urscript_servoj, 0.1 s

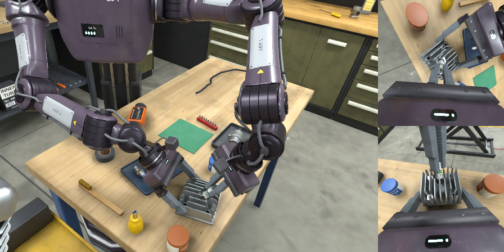R joints 40 -5 -52 69 -42 -35 -144, 524 248 33, 28 68 -67, 92 -38 0, 99. L joints 104 42 -128 66 -66 45 -128, 546 303 75, -16 -39 -91, -86 -39 32, 11. Torso joints 769. Base. Camera 968 176 588, -79 10 -60, 8 99 7
servoj([0.6961, -0.0878, -0.9081, 1.1987, -0.7369, -0.6082, -2.5102]) # right
rq_move(26) # right
servoj([1.8143, 0.7359, -2.2398, 1.1534, -1.1481, 0.7930, -2.2286]) # left
rq_move(230) # left
set_torso([0.769])
set_base([0.000, 0.000, 0.0000])

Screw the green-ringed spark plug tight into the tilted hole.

servoj([0.6972, -0.0894, -0.9071, 1.1965, -0.7403, -0.6071, -2.5099]) # right
rq_move(49) # right
servoj([1.8444, 0.7317, -2.2984, 1.1743, -1.0917, 0.8234, -2.5447]) # left
rq_move(197) # left
set_base([0.000, 0.000, 0.0001])
